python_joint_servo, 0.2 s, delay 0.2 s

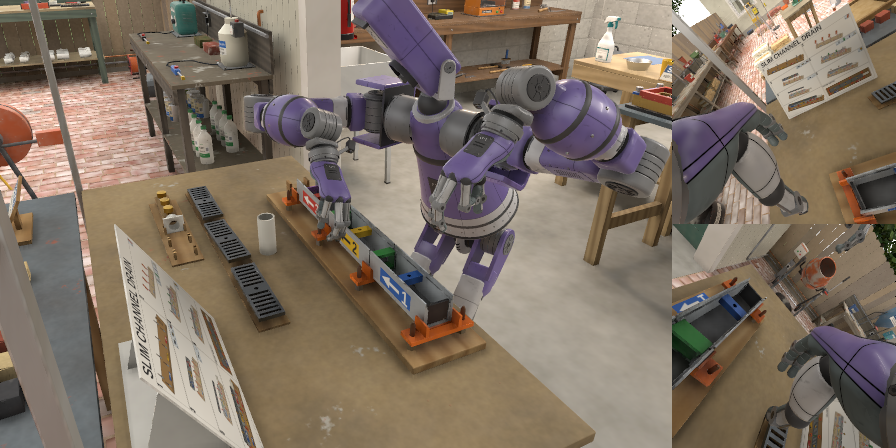R joints 123 35 -81 117 74 -63 13, 482 23 176, 26 -6 -96, 35 94 4, 48, tips 15 15 124, 24 78 125, 6 79 125, -10 40 66. L joints 149 74 -83 106 93 -88 24, 478 324 317, 0 0 -100, -98 17 0, 78, tips 15 0 124, 24 -93 125, 6 -93 125, -10 -40 66. Torso joints 395. Base. Camera 1193 735 728, -63 -61 -47, -69 72 0
right.servo_j([2.147, 0.607, -1.420, 2.043, 1.298, -1.105, 0.220])
right.gripper.move(0.048)
right.move_thumb(0.015, 0.015, 0.124)
right.move_index(0.024, 0.078, 0.125)
right.move_middle(0.006, 0.079, 0.125)
right.move_ring(-0.010, 0.040, 0.066)
left.servo_j([2.596, 1.290, -1.455, 1.850, 1.629, -1.528, 0.417])
left.gripper.move(0.078)
left.move_thumb(0.015, 0.000, 0.124)
left.move_index(0.024, -0.093, 0.125)
left.move_middle(0.006, -0.093, 0.125)
left.move_ring(-0.010, -0.040, 0.066)
torso.move(0.395)
base.move(0.000, 0.000, 0.000)

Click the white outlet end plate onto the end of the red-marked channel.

right.servo_j([2.097, 0.938, -1.355, 2.068, 1.495, -1.078, -0.128])
right.move_index(0.024, 0.079, 0.125)
left.servo_j([2.596, 1.290, -1.456, 1.850, 1.628, -1.528, 0.417])
left.gripper.move(0.079)
left.move_index(0.024, -0.094, 0.125)
left.move_middle(0.006, -0.094, 0.125)
left.move_ring(-0.010, -0.041, 0.066)
